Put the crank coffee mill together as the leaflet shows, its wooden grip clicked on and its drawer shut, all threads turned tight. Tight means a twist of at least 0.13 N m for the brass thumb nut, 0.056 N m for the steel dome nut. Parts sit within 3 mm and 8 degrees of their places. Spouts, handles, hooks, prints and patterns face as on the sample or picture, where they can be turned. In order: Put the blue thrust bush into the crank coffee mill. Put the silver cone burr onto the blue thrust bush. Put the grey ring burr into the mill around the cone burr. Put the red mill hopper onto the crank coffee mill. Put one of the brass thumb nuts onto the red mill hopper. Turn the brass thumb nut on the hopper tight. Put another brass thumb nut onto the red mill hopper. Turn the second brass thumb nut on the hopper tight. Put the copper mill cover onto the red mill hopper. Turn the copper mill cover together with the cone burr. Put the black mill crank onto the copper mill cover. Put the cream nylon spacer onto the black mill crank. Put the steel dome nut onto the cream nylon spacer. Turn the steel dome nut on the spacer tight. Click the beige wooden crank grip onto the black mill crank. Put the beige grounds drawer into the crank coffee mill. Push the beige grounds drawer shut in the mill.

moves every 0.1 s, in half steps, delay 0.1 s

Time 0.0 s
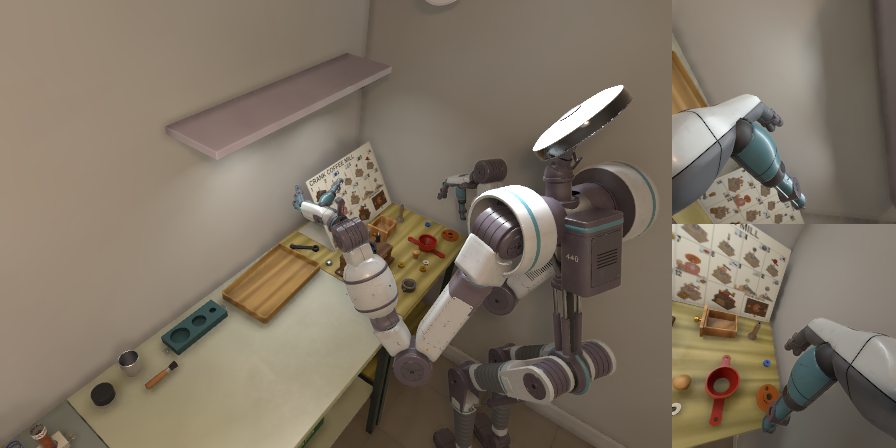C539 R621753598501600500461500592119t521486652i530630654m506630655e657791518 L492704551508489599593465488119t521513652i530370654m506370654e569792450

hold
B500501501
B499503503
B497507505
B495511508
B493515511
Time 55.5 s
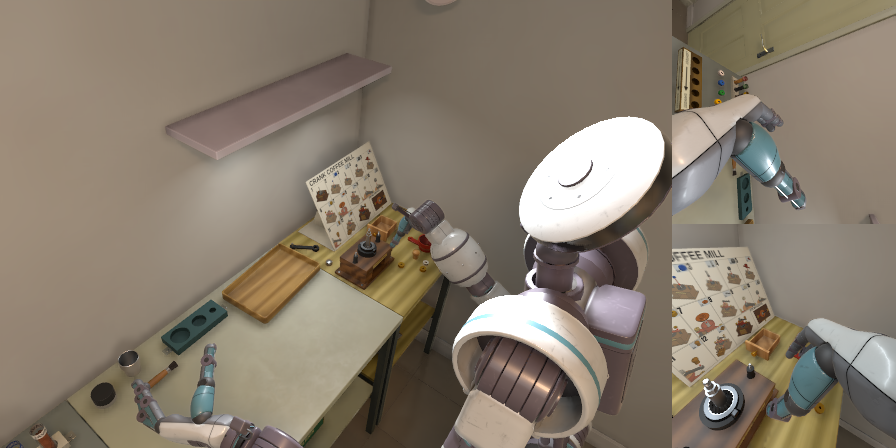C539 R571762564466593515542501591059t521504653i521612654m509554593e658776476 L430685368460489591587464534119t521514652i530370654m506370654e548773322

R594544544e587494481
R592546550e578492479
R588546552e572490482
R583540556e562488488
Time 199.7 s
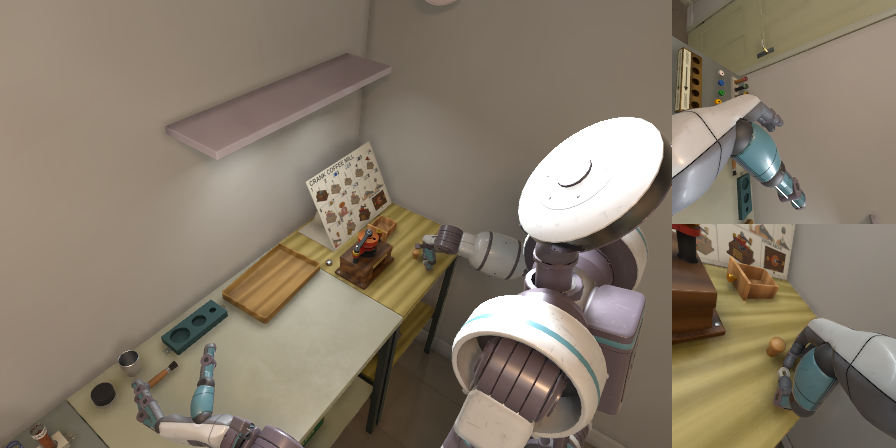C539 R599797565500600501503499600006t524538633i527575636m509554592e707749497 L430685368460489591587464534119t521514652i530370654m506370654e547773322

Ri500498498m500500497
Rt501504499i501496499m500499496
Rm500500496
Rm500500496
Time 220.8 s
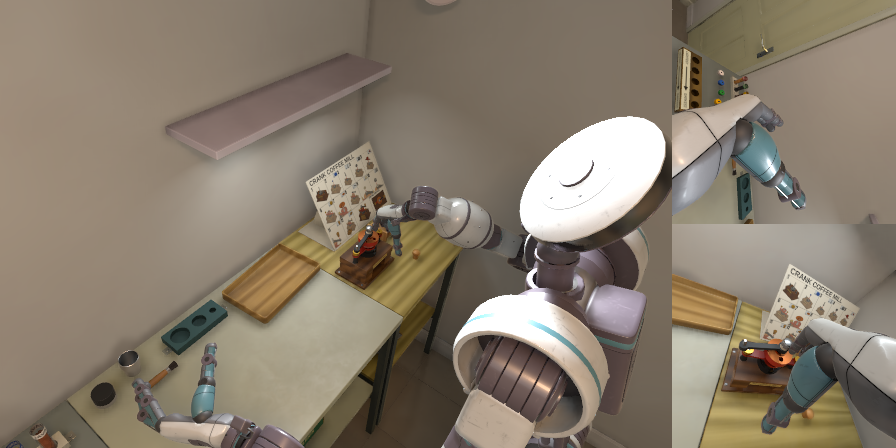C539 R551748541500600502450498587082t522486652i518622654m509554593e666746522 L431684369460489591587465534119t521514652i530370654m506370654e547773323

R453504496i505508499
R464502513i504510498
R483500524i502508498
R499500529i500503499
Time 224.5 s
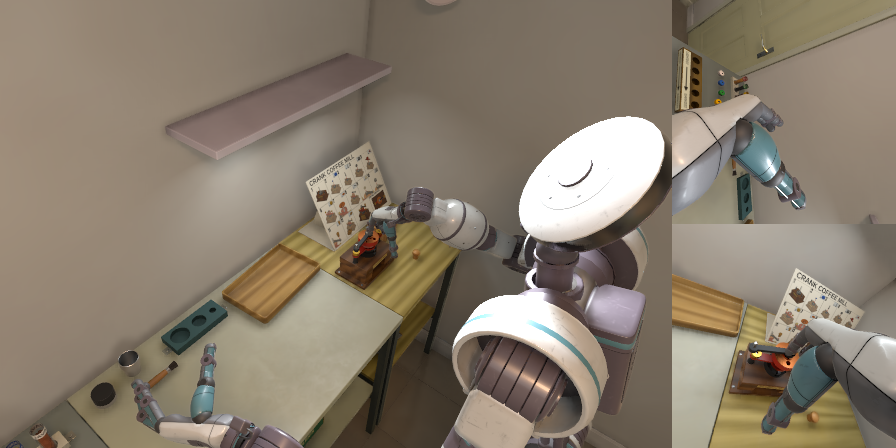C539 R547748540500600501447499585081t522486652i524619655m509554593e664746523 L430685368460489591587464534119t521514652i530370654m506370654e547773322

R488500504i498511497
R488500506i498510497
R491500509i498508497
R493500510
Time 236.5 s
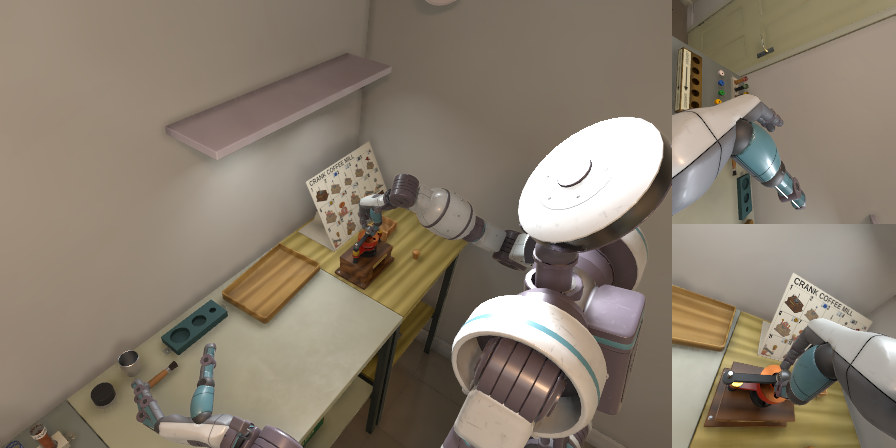C539 R538749557500600501444499583010t520537653i524579655m509556579e657744526 L430685368460489591587464534119t521514652i530370654m506370654e547773322

Rt500495500i499504500m500500501
Rt501492500i499507500m500499506
Ri499508501m500500507
Rt501497500i500504500m500500507
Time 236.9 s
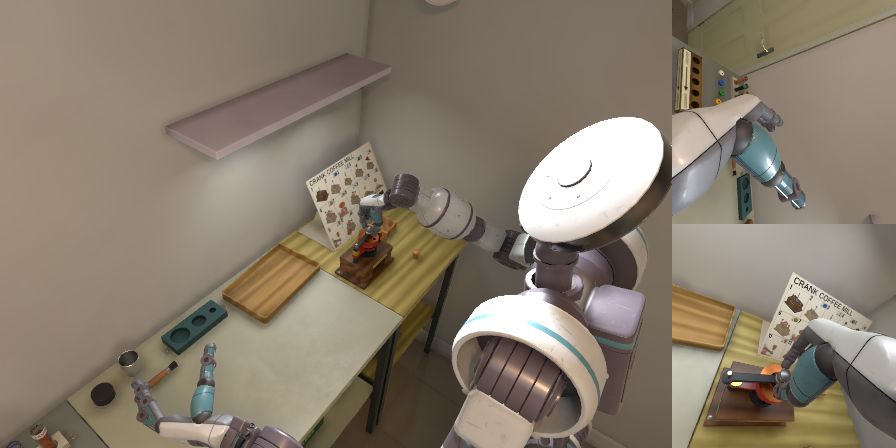C539 R538749557500600501444499583018t521531653i523584654m509555582e657744526 L430685368460489591587464534119t521514652i530370654m506370654e547773322

Rm500500507
Ri500499500m500499506
R502496501
R503490502m500500502
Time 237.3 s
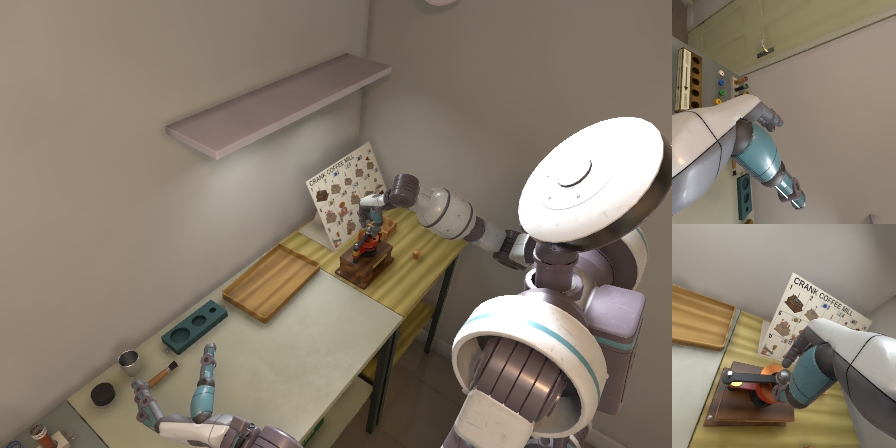C539 R538749557500600501444499583021t521530653i523587655m509554591e657744526 L430685368460489591587464534119t521514652i530370654m506370654e547773322

R503482502m500500502
R502474501
R500472500
R500478500
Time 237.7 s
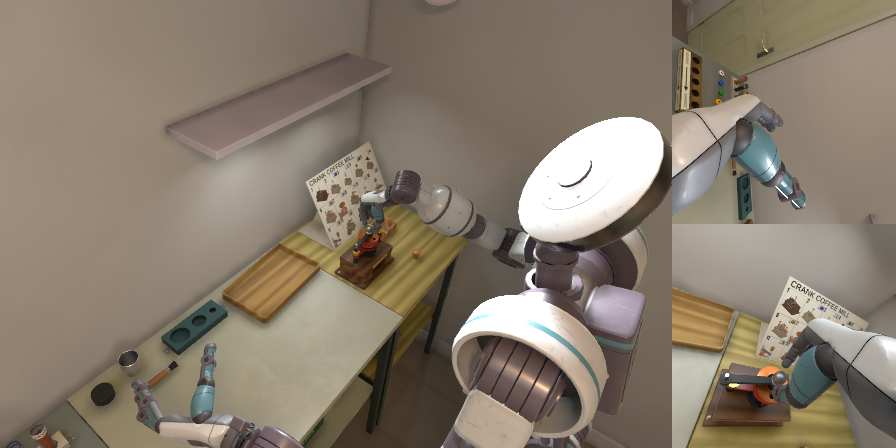C539 R539744558499600501444499583020t521530653i523587655m509554593e656743528 L430685368460489591587464534119t521514652i530370654m506370654e547773322

R500488500
R500494500
hold
hold
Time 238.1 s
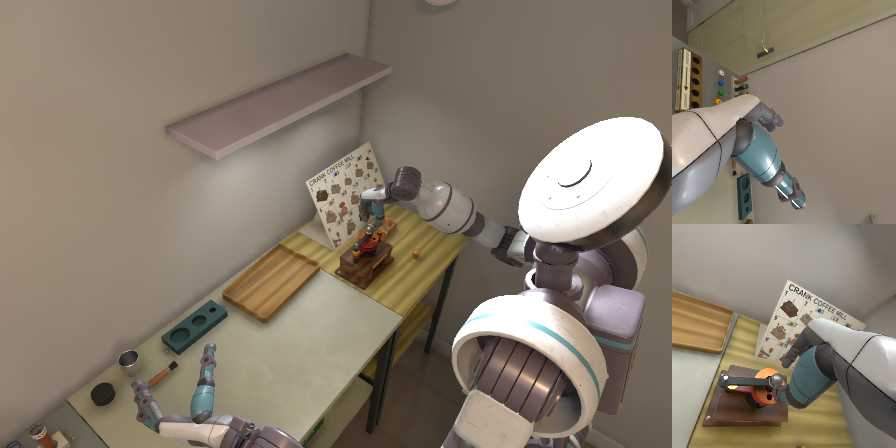C539 R539742558500600501444499583020t521530653i523587655m509554593e655742528 L430685368460489591587464534119t521514652i530370654m506370654e547773322

hold
Rt500499501i500502501m500500501
Rt500490502i501512502m499501510
Rt500475502i504525502m497518541
Rt500464499i508536499m496552557
Rt501470498i508528498m501569548
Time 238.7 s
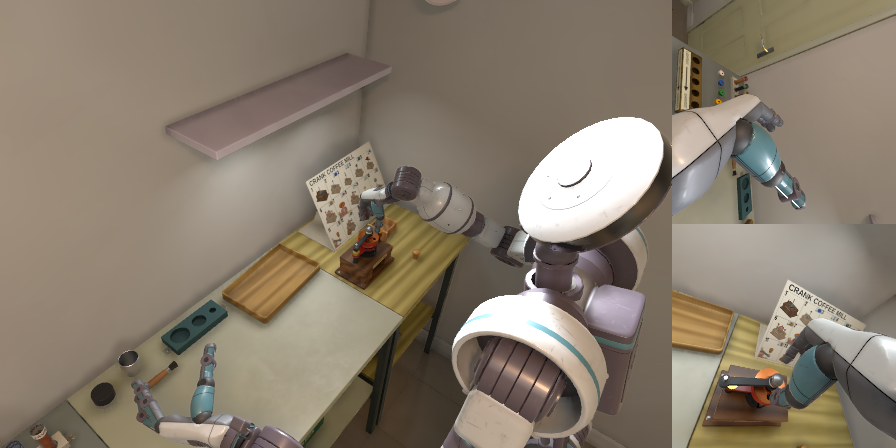C539 R539742558500600501444499583048t521514656i525605657m507560620e655742528 L430685368460489591587464534119t521514652i530370654m506370654e547773322

Rt501478497i507518497m503552522
Ri504507498m504532503
hold
Rm500508499
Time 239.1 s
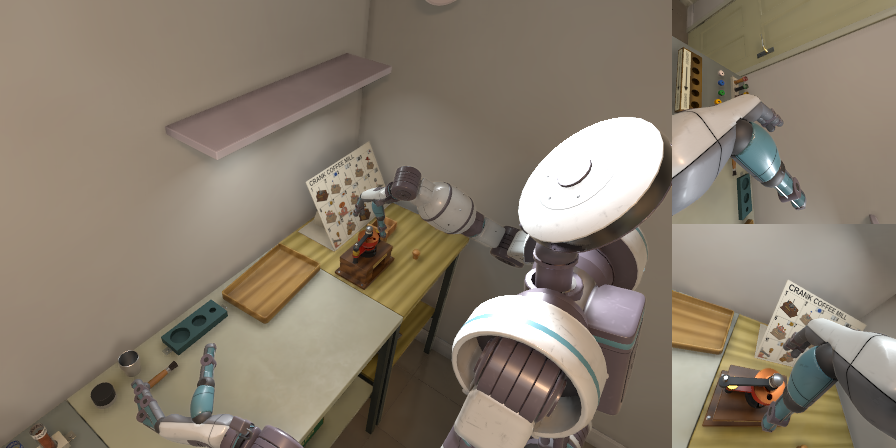C539 R539742558500600501444499583119t522487652i533629654m509627654e655742528 L430685368460489591587464534119t521514652i530370654m506370654e547773322

Rt500499500m500503500
hold
hold
hold
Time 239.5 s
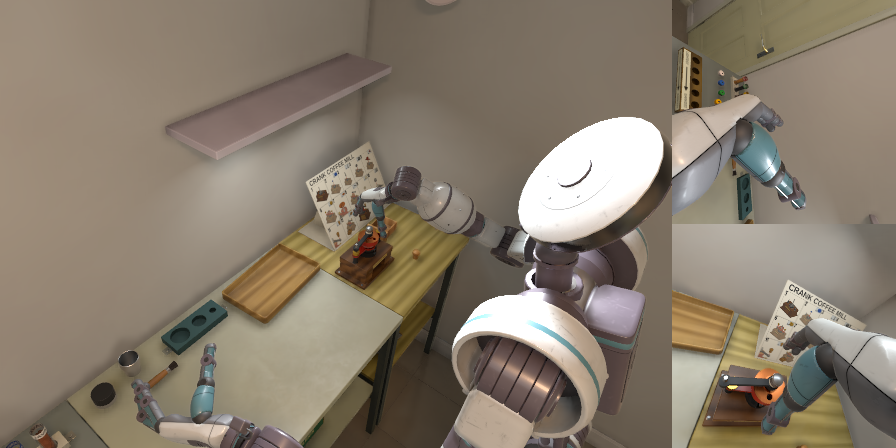C539 R539742558500600501444499583119t522486652i533629654m509630654e655742528 L430685368460489591587464534119t521514652i530370654m506370654e547773322

R502502501502502501500t500504501i500495501m500496500
R504504501507502505500t500507502i500491501m500493500
R513508499511506508500t500510501i500489500m500490500
R525516503518508513500t499511501i500490500m500489500
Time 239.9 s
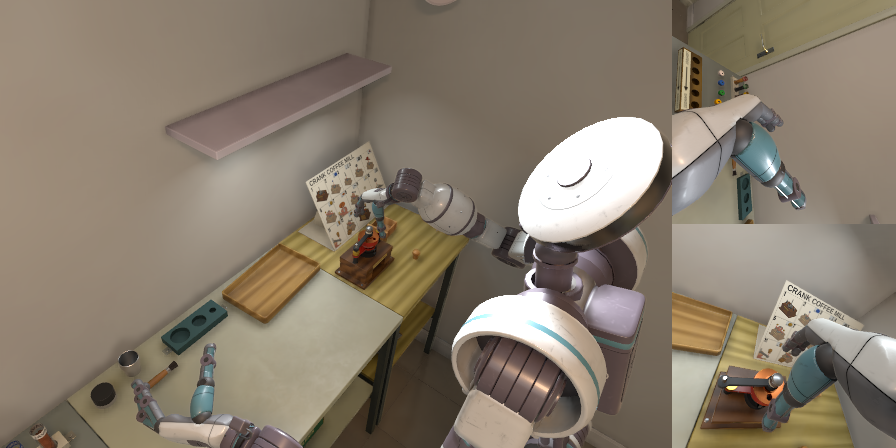C539 R540743558497600505446494584110t522491653i533620655m509624654e658743527 L430685368460489591587464534119t521514652i530370654m506370654e547773322

R544532507523512516500t499510500i500490500m500489500
R564546511528514520500i500490500m500489500
R580556515525514520500i500489500m500489500
R588564518519514518500t500501498i500489500m500489500e629502442
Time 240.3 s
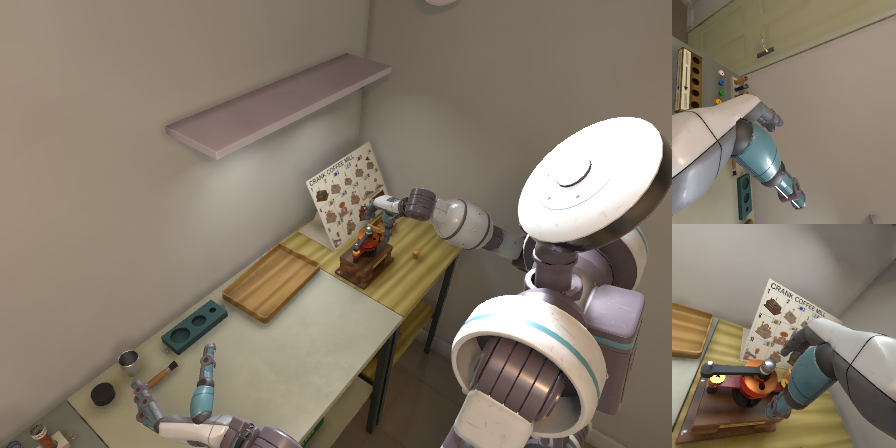C539 R551751561486596523455473585086t521502654i533607655m509610654e679746518 L430685368460489591587464534119t521514652i530370654m506370654e547773322

R591568523509516511500t500505499i500489500m500489500e616494447
R592570526501516506500t500508500i500489500m500489500e597488453
R591568528491516499500t500510500i500489500m500488500e579484465
R590568529483516493500t500511500i500495500m500489500e562478478
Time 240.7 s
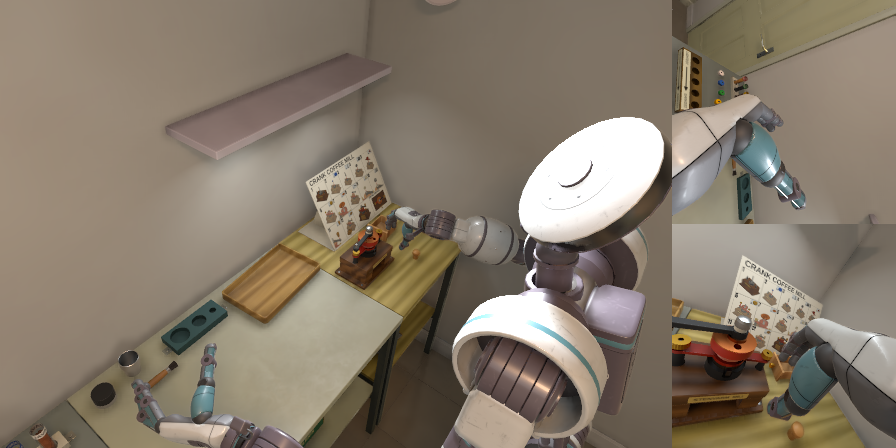C539 R569765566483595526466470589065t521509653i533594655m509596654e700744509 L430685368460489591587464534119t521514652i530370654m506370654e547773322

R584562530475516487500t500511500i500495500m500495500e541476494
R574556528470516484500t500511500i500497500m500496500e524476507
R557544520473514483500t500511500e507480515
R540530516477510484500t500502500i500497500m500497500
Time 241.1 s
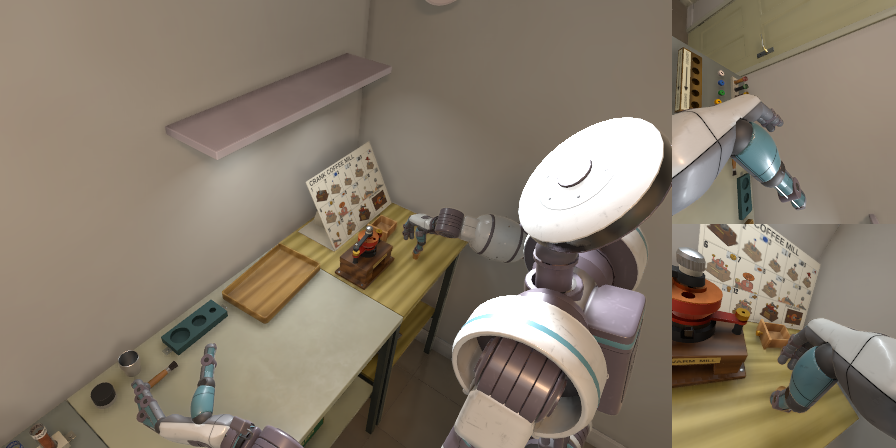C539 R585777570494599509474490596046t521522653i533589655m509589654e707739509 L430684368460489591587464534119t521514652i530370654m506370654e547773322

R525516510484506488500t500499500i500499500m500499500
R515510506489504492500t500501500
hold
Rt501510499i500497499m500497499
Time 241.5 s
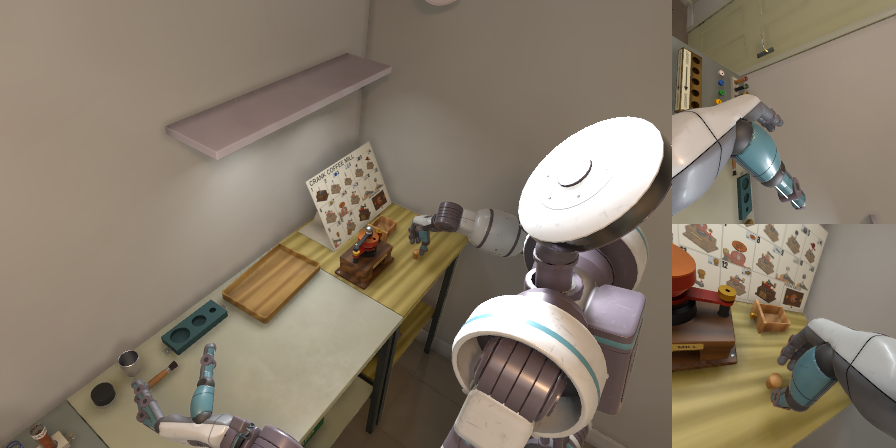C539 R589779571500600500477500597043t521524653i533588655m509588654e706738511 L430685368460489591587464534119t521514652i530370654m506370654e547773322

Rt500503500i500501500m500501500
Rt500502500m500501500
hold
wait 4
R499508502501500498500
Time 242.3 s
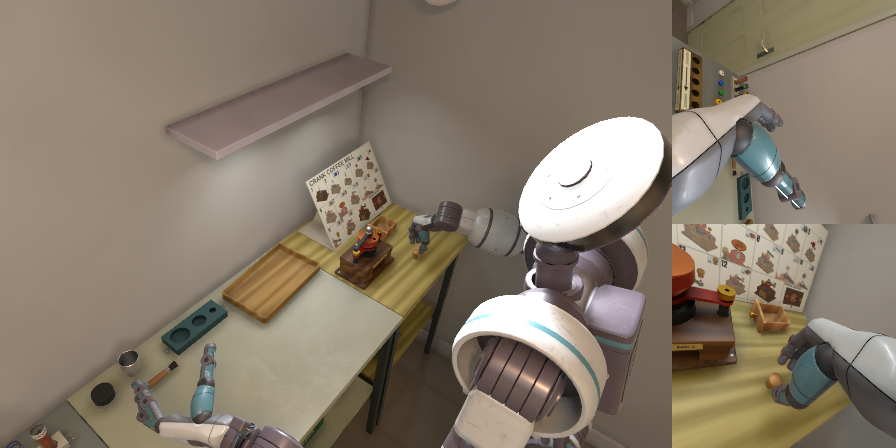C539 R589779571500600500477500597040t522528653i533588655m509588654e706738511 L430685368460489591587464534119t521514652i530370654m506370654e547773322

R498518503
R498530503
R498538503
R499536502
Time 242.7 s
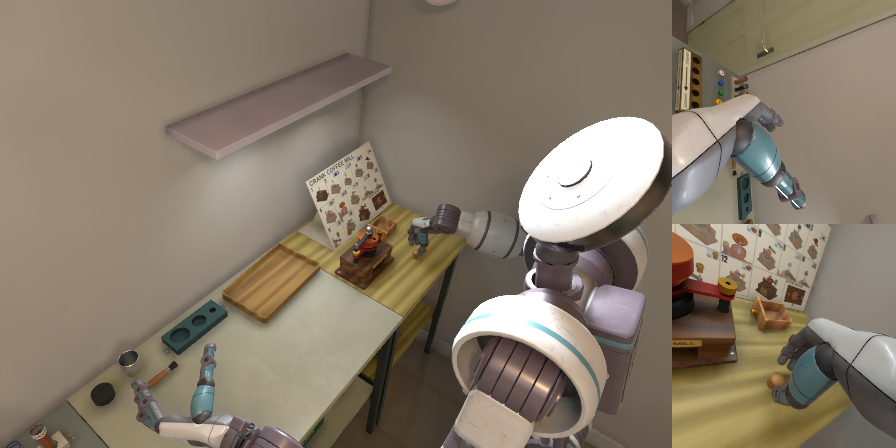C539 R589785572501600501477500597040t522528653i533588655m509588654e705740510 L430685368460489591587464534119t521514652i530370654m506370654e547773322

R500526500
hold
hold
hold
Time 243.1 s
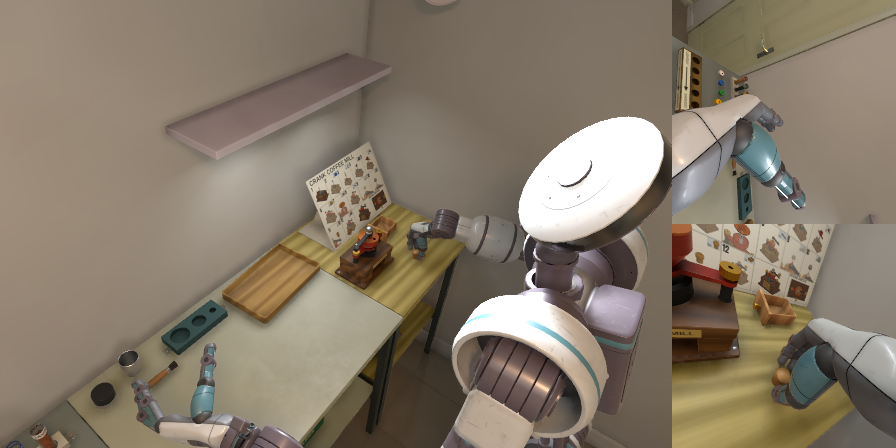C539 R589788572501600501477500597040t522528653i533588655m509588654e704741509 L430685368460489591587464534119t521514652i530370654m506370654e547773322

R500500500
Rt500502500i500498500m500499500
Rt500505500i500495500m500495500
Ri500495500
Rt500504500i500494500m500495500
Rt500504500i500494500m500495500
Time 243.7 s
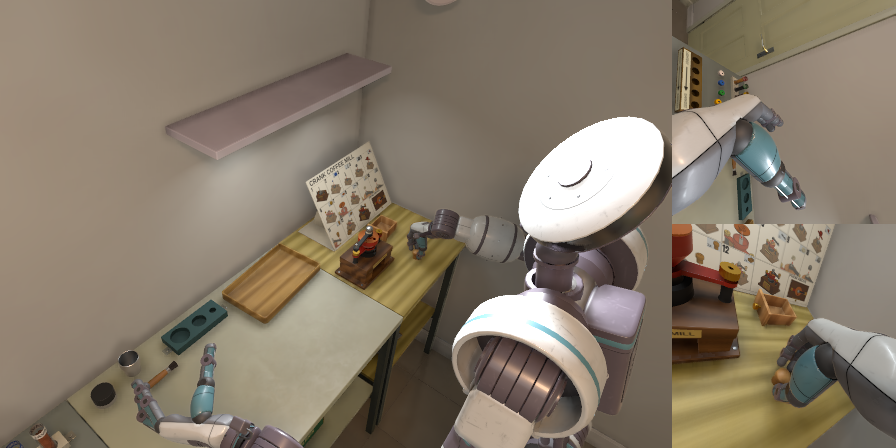C539 R589788572501600501477499597030t522533653i533583655m509583654e705741509 L430685368460489591587464534119t521514652i530370654m506370654e547773322

Rt500504500i500494500
Rt500504500i500494500m500495500
Rt500504500i500494500m500495500
Rt500499500i500500499m500495500
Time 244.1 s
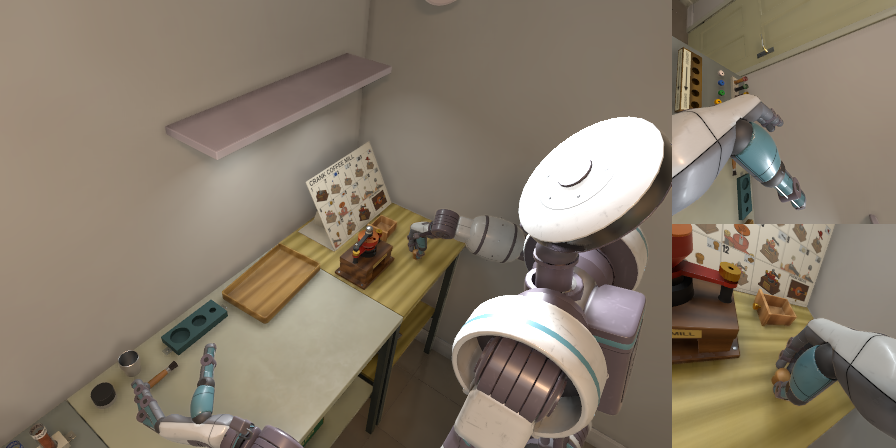C539 R589788572501600501477499597022t522535654i534577655m509578655e705741509 L430685368460489591587464534119t521514652i530370654m506370654e547773322

Rt500506498i500496498m500498499
Rt501518495i499491497m500495497
Rt502524493i499489497m500493496
Rm499492496
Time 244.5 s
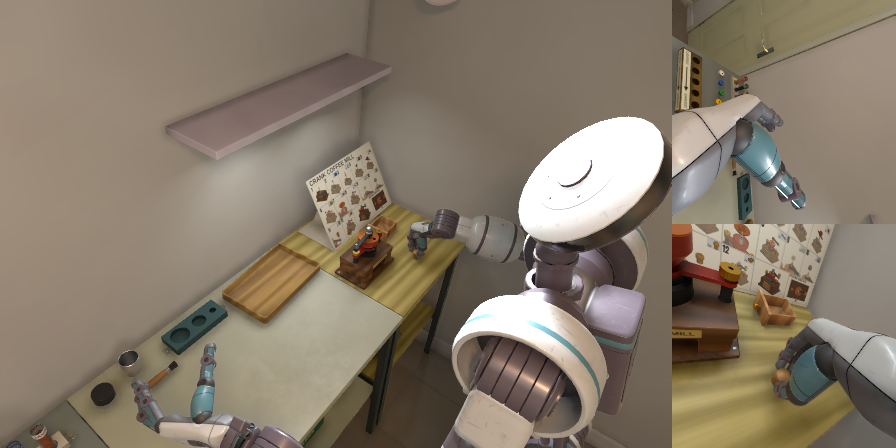C539 R589788572501600501477499597019t521537653i534576655m509577654e705741509 L430685368460489591587464534119t521514652i530370654m506370654e547773322

Ri498489497m499491497
hold
Rt503520494
hold
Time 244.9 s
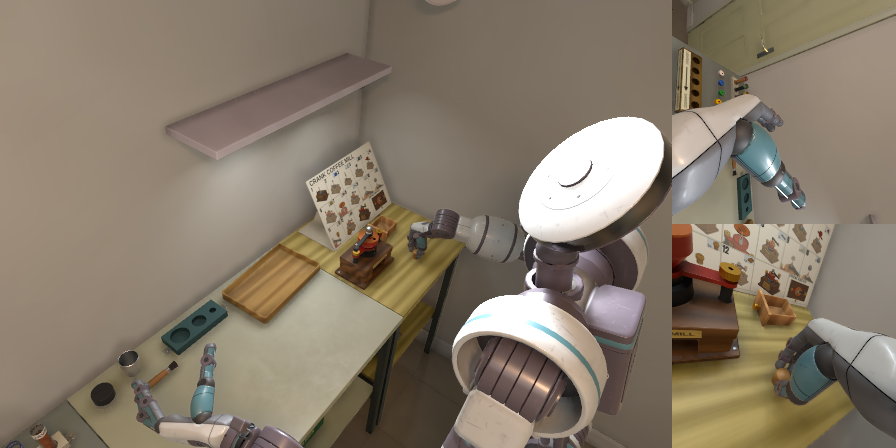C539 R589788572501600501477499597018t521538653i534576655m508577654e705741509 L430685368460489591587464534119t521514652i530370654m506370654e547773322

R500500500
R500492500502500501500
R498482499503500502500
R494474491508500506500
R488468482515500510500
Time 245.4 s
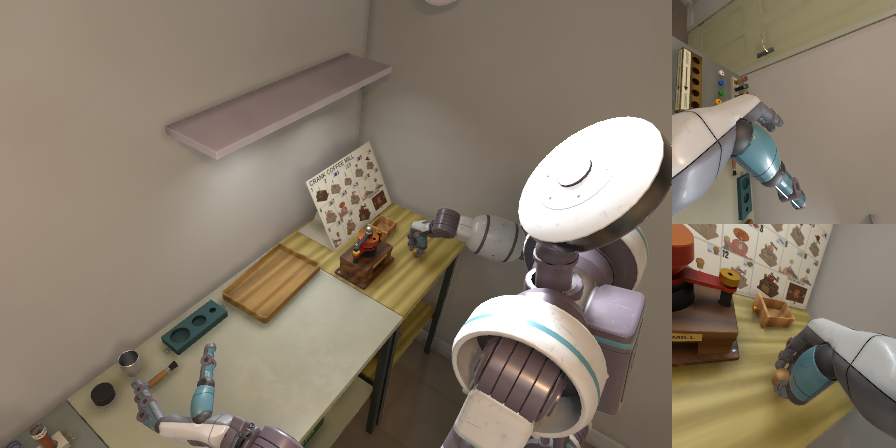C539 R588785572499600504477496597019t521538653i534576655m508576654e705741508 L430685368460489591587464534119t521514652i530370654m506370654e547773322

R475456463523500516500t504522493i497487496m500491496e512514472
R463444449527502521500e504526466
R450434440525502520500t504525492i497486495m500490495e486536468
R442434437522500518500t504528490i497484494m500489495e469542475
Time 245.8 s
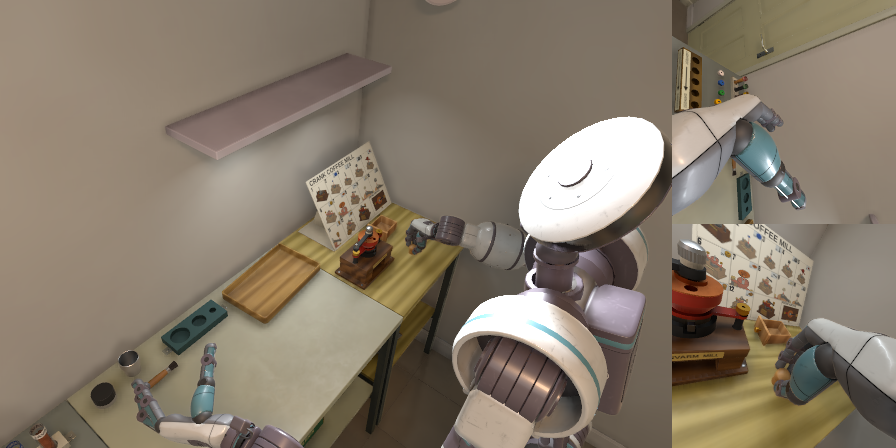C539 R582776565488598518479480596018t522538653i534576655m509576654e707744504 L430685368460489591587464534119t521514652i530370654m506370654e547773322

R432428440518500513500t504529490m499488495e448542487
R430434443513500509500e431542497
R424430448508500506500e411540511
R421438452e395540516
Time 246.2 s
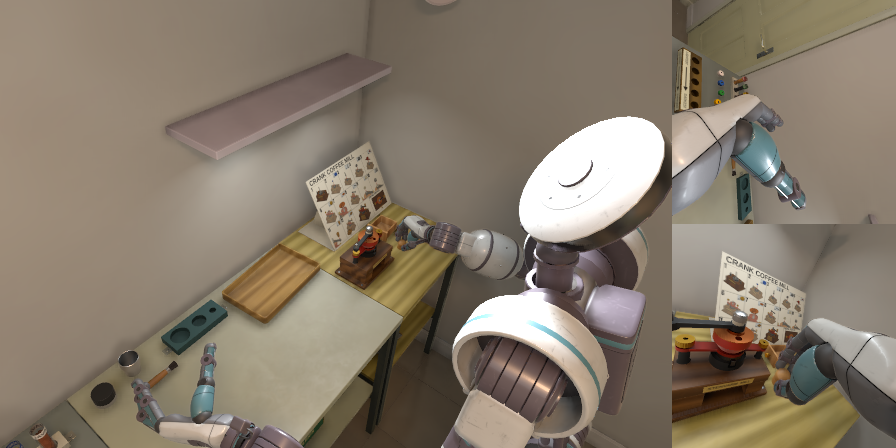C539 R566759552479593530482466592018t521538653i533576655m508576654e693754501 L430685368460489591587464534119t521514652i530370654m506370654e547773322

R418434457497500498500e374536526
R415434462492500494500e357526529
R408440467487500491500e338518532
R406444470482500487500e332504530
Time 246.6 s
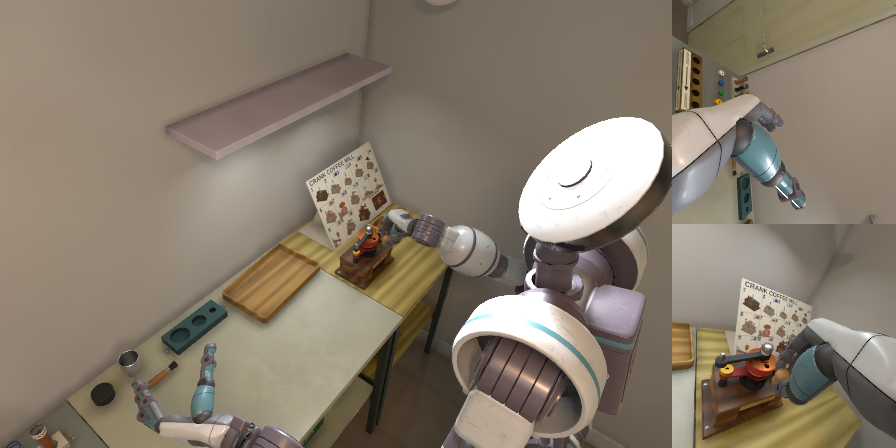C539 R549746544482595526482471594018t521538653i533576655m508576654e664760507 L430684368460489591587465534119t521514652i530370654m506370654e547773322

R420460478480500486500e352496525
R436470487484500488500
R449484493484500488500e397498496
R453480494485500490500e384520450
